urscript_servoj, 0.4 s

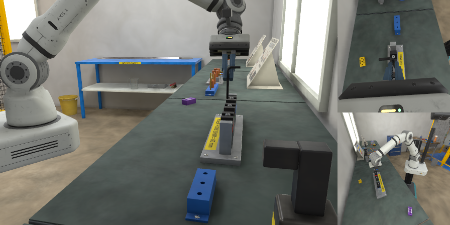R joints 36 38 78 -34 78 118, 463 -448 199, -45 -34 -83, -60 80 0, 6. Torso joints 499. Base. Camera -192 -951 323, 63 73 -27, 75 -66 -2
servoj([0.6369, 0.6669, 1.3545, -0.5863, 1.3557, 2.0639])
rq_move(241)
set_torso([0.499])
set_base([0.000, 0.000, 0.0000])

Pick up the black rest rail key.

servoj([0.6621, 0.7520, 1.3207, -0.7205, 1.4551, 2.1806])
rq_move(255)
set_base([0.000, 0.000, -0.0001])
